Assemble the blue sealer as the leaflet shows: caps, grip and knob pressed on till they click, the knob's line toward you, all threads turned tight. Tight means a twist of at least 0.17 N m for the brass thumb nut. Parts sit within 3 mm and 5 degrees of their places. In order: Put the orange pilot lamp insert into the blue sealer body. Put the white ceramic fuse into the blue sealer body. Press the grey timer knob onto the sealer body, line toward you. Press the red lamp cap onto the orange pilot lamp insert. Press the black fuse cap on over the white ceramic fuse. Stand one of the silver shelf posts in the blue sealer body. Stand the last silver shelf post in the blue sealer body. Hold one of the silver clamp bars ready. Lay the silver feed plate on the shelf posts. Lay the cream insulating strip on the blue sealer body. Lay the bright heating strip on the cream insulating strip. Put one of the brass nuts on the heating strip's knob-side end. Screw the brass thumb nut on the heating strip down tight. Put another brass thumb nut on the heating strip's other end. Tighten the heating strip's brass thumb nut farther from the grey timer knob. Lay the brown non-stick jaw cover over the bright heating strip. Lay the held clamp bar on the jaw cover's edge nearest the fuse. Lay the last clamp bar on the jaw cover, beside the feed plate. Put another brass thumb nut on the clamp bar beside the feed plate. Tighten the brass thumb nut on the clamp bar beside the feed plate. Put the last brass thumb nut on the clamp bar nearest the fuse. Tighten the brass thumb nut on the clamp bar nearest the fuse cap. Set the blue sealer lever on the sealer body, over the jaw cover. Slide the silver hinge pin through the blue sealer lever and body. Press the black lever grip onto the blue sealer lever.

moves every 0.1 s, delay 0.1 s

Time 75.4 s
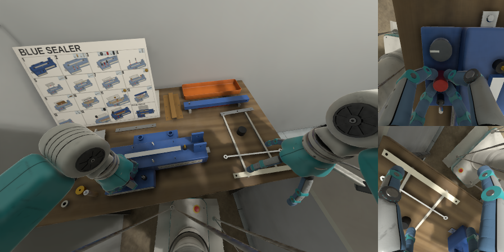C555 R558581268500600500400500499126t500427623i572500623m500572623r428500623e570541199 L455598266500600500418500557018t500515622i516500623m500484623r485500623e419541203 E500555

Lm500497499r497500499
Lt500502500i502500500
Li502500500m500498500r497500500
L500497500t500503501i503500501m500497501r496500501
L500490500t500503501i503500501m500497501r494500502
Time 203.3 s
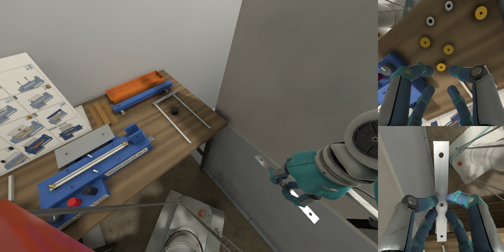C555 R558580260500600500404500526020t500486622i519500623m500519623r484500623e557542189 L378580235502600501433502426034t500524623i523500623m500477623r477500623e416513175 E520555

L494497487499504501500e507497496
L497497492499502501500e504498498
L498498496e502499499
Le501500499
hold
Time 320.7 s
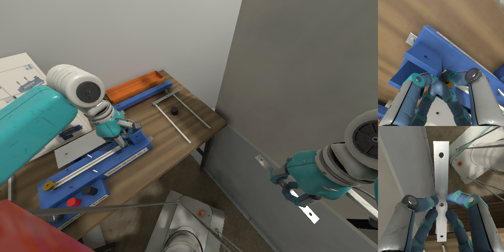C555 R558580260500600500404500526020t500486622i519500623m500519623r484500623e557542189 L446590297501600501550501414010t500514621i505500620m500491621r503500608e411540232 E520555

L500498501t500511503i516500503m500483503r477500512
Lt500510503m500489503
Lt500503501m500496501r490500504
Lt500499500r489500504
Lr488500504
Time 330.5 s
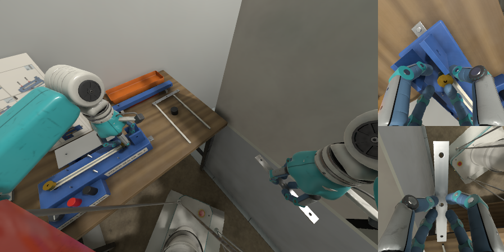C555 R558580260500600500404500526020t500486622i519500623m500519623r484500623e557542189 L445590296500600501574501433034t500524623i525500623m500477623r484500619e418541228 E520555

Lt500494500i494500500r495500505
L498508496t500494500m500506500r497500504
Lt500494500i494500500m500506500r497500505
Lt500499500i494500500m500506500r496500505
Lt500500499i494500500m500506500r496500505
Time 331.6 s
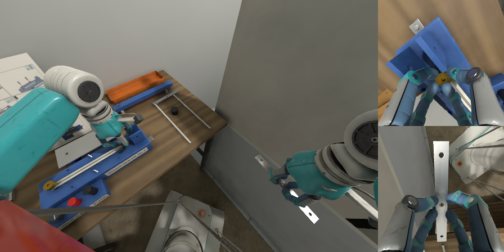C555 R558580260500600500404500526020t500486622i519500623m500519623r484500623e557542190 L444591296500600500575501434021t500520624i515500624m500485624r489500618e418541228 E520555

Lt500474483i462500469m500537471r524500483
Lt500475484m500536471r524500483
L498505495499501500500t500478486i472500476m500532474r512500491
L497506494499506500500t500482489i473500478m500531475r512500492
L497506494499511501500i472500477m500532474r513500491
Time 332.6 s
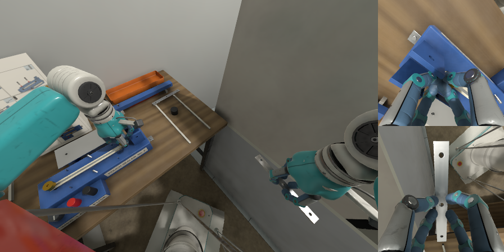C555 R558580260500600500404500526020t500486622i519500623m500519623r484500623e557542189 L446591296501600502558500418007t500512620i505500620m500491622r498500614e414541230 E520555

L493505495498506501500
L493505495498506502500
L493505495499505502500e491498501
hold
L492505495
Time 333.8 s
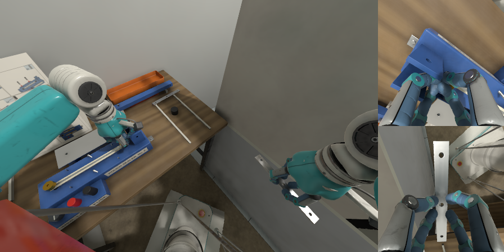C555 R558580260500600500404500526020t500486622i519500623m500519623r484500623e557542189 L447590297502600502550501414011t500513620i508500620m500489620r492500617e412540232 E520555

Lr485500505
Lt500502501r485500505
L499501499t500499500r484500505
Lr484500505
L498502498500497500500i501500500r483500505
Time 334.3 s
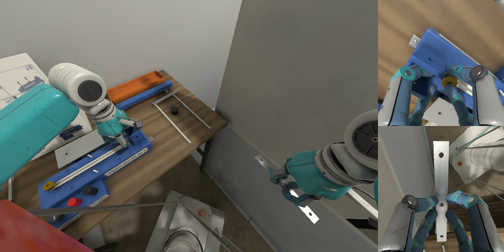C555 R558580260500600500404500526020t500486622i519500623m500519623r484500623e557542189 L447590297502600502550501413034t500525624i523500623m500477623r483500620e412540233 E520555

L494504495499482501500r483500505
L491507492498468501500r482500506
L493507492498475501500r480500506
L496506493r477500507
Lr474500508
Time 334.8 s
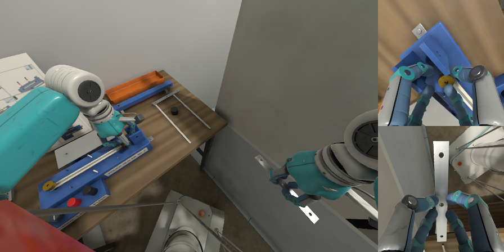C555 R558580260500600500404500526020t500486622i519500623m500519623r484500623e557542189 L445590297500600502574501433034t500524623i524500623m500477623r485500619e417541229 E520555

Lr472500508
Lt500495500i495500500m500504500r485500508
L497506495t500494500m500505500r494500506
L497507495t500494500i494500500m500505500r496500505
L499507497t500494500i494500500m500506500r496500505
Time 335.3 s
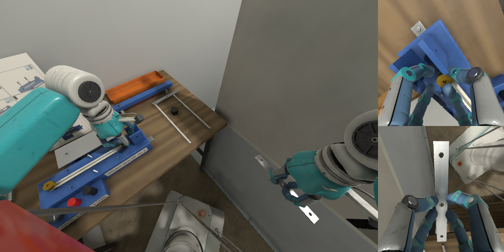C555 R558580260500600500404500526020t500486622i519500623m500519623r484500623e557542189 L445591296500600501575501433025t500519624i520500623m500481623r489500618e417541228 E520555

Lt500499500i494500500m500506500r495500506
Li494500500m500506500r495500506
Li494500500m500506500
Lt500499499i494500499m500501499r496500505
Li499500499
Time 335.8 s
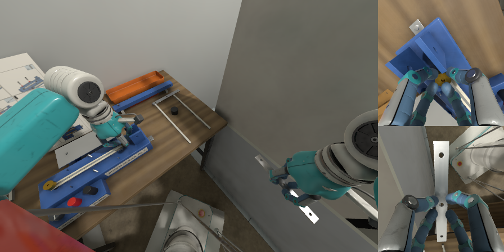C555 R558580260500600500404500526020t500486622i519500623m500519623r484500623e557542190 L445591296500600501575501434021t500519624i515500624m500485625r490500618e417541228 E520555

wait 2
Lr496500505
hold
Lt500492497i489500495m500509496r499500502
Lt500482490i475500484m500524485r512500493
L501506500499506499500t500473483i464500472m500535473r524500483
L501506499499512499500t500473481i464500469m500535470r525500481
L498504496499514500500i471500476m500533472r515500488
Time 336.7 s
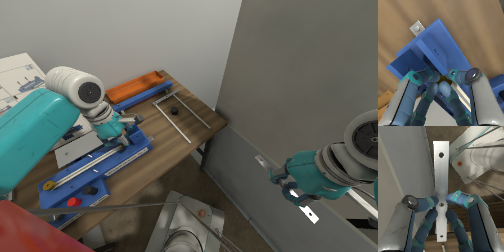C555 R558580260500600500404500526020t500486622i519500623m500519623r484500623e557542189 L445591296501600501571500429014t500517622i508500620m500489621r500500613e416541229 E520555

L497503495499515500500t500474482m500532473r514500489
L497503496499515500500
L496503496499514501500
L496503496499509501500t500475483i470500474m499531475
hold
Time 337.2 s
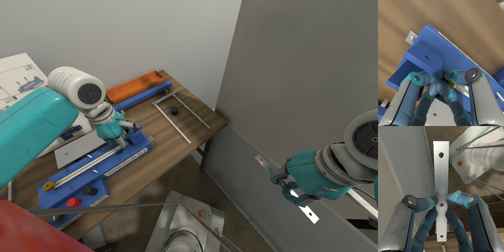C555 R558580260500600500404500526020t500486622i519500623m500519623r484500623e557542189 L446591296501600501553501415012t500516622i508500620m500490620r500500613e412540231 E520555

hold
L497500498500501500500t500480488i476500482m500524483r511500492
L500498501t500493497i491500495m500509496r504500498
L500498501500500500500t500501500i501500500m500499500r499500500
Lt500503500i502500500m500498500r498500500
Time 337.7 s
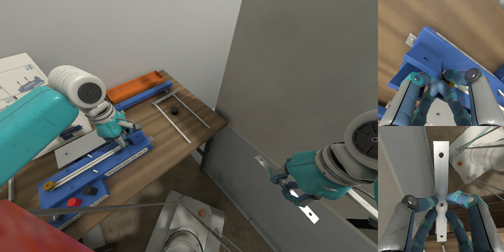C555 R558580260500600500404500526020t500486622i519500623m500519623r484500623e557542189 L447591297501600501550501413011t500515622i508500621m500491621r500500613e411540232 E520555

L499500501t500504500i503500499m500496500r496500500
Lt500504500i504500500m500495500r495500501
Lt500507501i511500502m500490502r487500506
Lt500507501i511500502m500490502r484500508
Lt500503501i509500502r485500508
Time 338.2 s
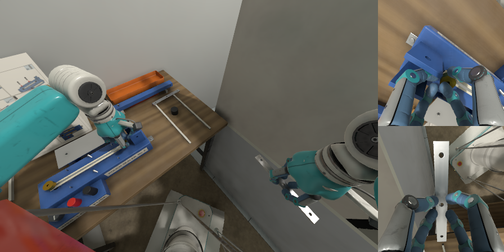C555 R558580260500600500404500526020t500486622i519500623m500519623r484500623e557542189 L446591297501600501550501413027t500523622i516500622m500483621r492500616e412540232 E520555

L500500499500497500500t500499500i506500501m500495501r486500506
L497502496499482500500t500498500r484500507
L494504493498468501500r482500507
L495505493498475501500r479500508
L497504494499490501500r476500508
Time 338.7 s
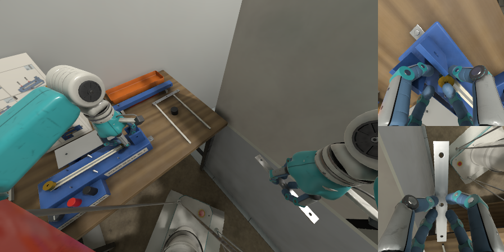C555 R558580260500600500404500526020t500486622i519500623m500519623r484500623e557542189 L445591296500600501574500433034t500524623i524500623m500477623r488500617e417541229 E520555

Lr473500509
L498504496r470500509
Lt500502500i502500500m500498500r466500509
L497501496r463500508
L497497495i503500500r460500508
L497496496i503500500r462500506
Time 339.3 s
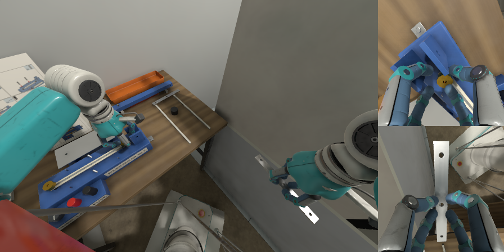C555 R558580260500600500404500526020t500486622i519500623m500519623r484500623e557542189 L445590296500600501575501434037t500525623i525500623m500475623r476500622e418541228 E520555

L499494499i501500500r497500500
Lr518500498
Li499500500r522500497
hold
L500498500r507500498
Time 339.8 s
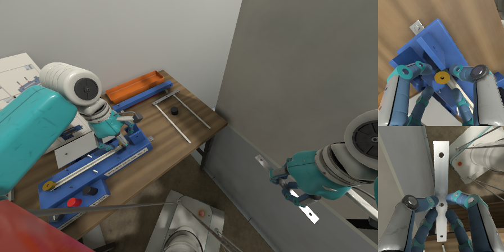C555 R558580260500600500404500526020t500486622i519500623m500519623r484500623e557542189 L445589295500600500575500434037t500526623i526500623m500475623r471500624e418541228 E520555

hold
Lr502500500
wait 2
L500502499t500499499i498500499m500502499r502500499
L500504498t500493498i490500497m500510497r510500497
L500506498t500498499i496500499m500503499r504500499
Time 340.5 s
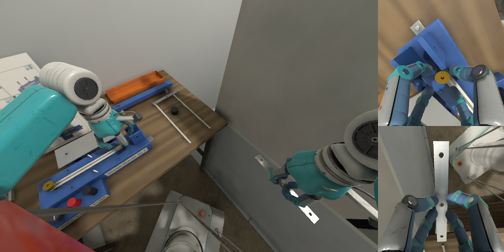C555 R558580260500600500404500526020t500486622i519500623m500519623r484500623e557542189 L445589295500600500575500434037t500525623i525500623m500475623r474500623e418541228 E520555

L500506499t500493498i489500496m500511496r511500496
L500504499t500502502i504500502m500496502r497500502
L500502500
Lt500504502i507500503m500493503r493500503e496500502
Li503500501r497500501
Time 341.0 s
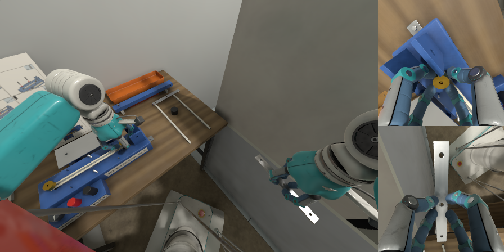C555 R558580260500600500404500526020t500486622i519500623m500519623r484500623e557542189 L445592295500600500575500434029t500522623i521500622m500479622r479500622e418541227 E520555

Lm500499500
hold
L500499499t500495500i496500500m500505500r505500500
L500499499499501499500t500494500i495500500r506500500
L500500499t500494500i495500500m500505500r506500500
Lt500494500i495500500m500505500r506500500
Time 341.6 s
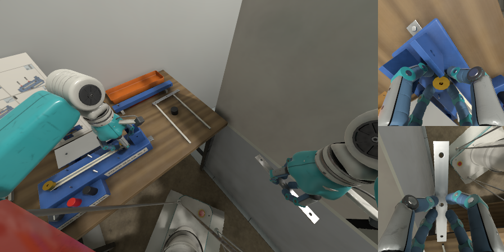C555 R558580260500600500404500526020t500486622i519500623m500519623r484500623e557542189 L445592295501600500575499434028t500520623i521500623m500479623r479500624e417541228 E520555

Lt500494500i495500500m500505500r506500500
Lt500499500i495500500m500505500r501500500
Lt500497499i498500499m500503499r504500498
Lt500487493i484500491m500518491r519500490
Lt500477485i471500479m500530479r532500478
L500499499t500471479i464500470m500538469r539500468
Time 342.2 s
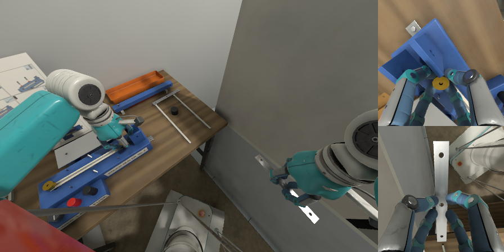C555 R558580260500600500404500526020t500486622i519500623m500519623r484500623e557542189 L445592295501600499575499433019t500516624i516500623m500483624r483500624e417541228 E520555

hold
Li465500472r537500470
hold
Lt500473481
L500498500500501500500
L499498500500506500500
L499498500500512500500
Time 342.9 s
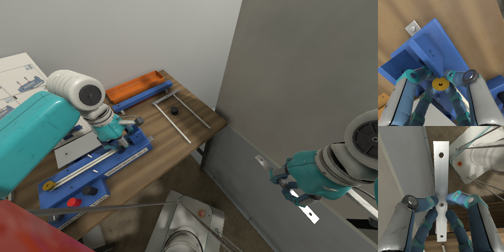C555 R558580260500600500404500526020t500486622i519500623m500519623r484500623e557542189 L445592294501600499574499433017t500514623i515500622m500484623r485500623e417541228 E520555

L499498500500515500500
L499498500500516500500
L499498500501516500500
L499498500501515499500
L499498500500510499500
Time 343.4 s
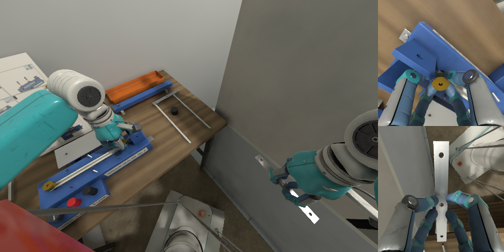C555 R558580260500600500404500526020t500486622i519500623m500519623r484500623e557542189 L445592294500600500554500416017t500514623i515500622m500484623r485500623e412540230 E520555

hold
hold
L499497500t500479486i472500481m500530479r530500479
L500496500t500492496i489500495m500512495r512500495
Lt500501500i501500500m500499500r499500500
L500496500t500502500i502500500m500498500r498500500
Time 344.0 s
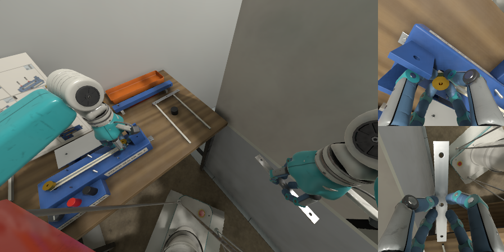C555 R558580260500600500404500526020t500486622i519500623m500519623r484500623e557542189 L445592294501600499549499413019t500515623i516500623m500483623r484500624e410540231 E520555

Lt500503499i503500499m500497499r497500499
Lt500503499i503500499m500497499r497500499
Lt500508500i507500500m500493500r493500500
Lt500506500i505500501m500495500r494500500
Li504500501
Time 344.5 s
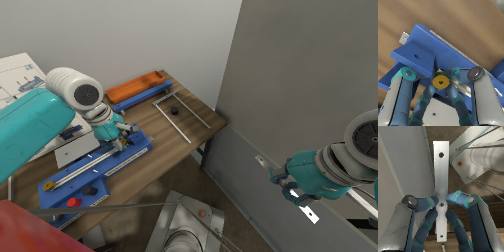C555 R558580260500600500404500526020t500486622i519500623m500519623r484500623e557542189 L445591294501600499549499413032t500522623i522500623m500477623r478500623e410540231 E520555

L500498500t500503500i504500500m500496500r496500500
L500492501t500507500i508500500m500493500r493500500
L500484503500499500500
L500478512500498500500r495500500
L499475523500496500500
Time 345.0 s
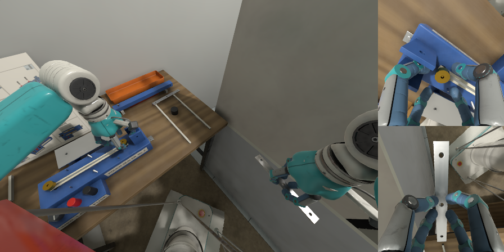C555 R558580260500600500404500526020t500486622i519500623m500519623r484500623e557542189 L445586297501600500550499413048t500531623i531500623m500470623r470500623e411540233 E520555

L494473535500490501500
L489473544500483501500
L474474562503475502500
L473486554500474500500
L469494549500473501500
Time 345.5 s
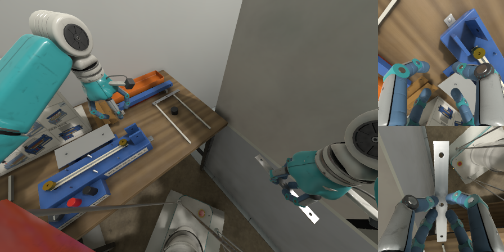C555 R558580260500600500404500526020t500486622i519500623m500519623r484500623e557542189 L437574320501600499575499434049t500531623i531500623m500469623r468500623e416539253 E520555

L466500544500473501500
L462510537501474501500
L461519530501475501500
L463526517501476501500
L465531506501478501500
